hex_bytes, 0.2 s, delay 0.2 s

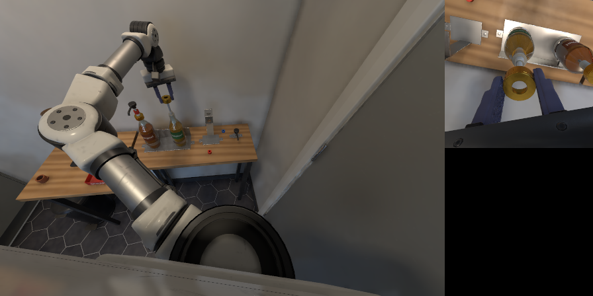R -240 371 558, 0 100 0, -87 0 -50, 37. Base. Camera 677, 0 79 61, 100 0 0

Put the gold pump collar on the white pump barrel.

80180092A800800800BDE800800800
